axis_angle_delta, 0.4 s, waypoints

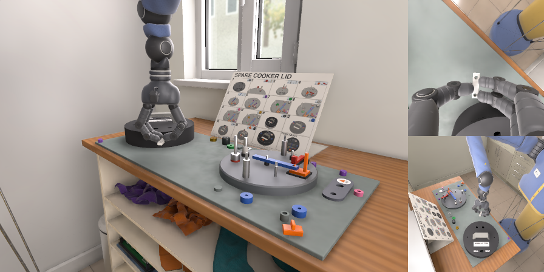R 576 8 59, -2 2 -100, -82 57 3, 6, tips 0 -15 159, 15 13 160, -15 13 160. Base. Camera 362 -701 278, 43 86 -27, 89 -45 -1

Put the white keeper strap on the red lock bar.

position: 10.4 -9.6 3.4; rotation: -0.03 0.01 1.00 19.6; gripper: 0.0; thumb: 0.0 0.5 -0.2; index: 0.0 -0.4 -0.2; middle: 0.0 -0.4 -0.2
base: 0.0 0.0 0.0
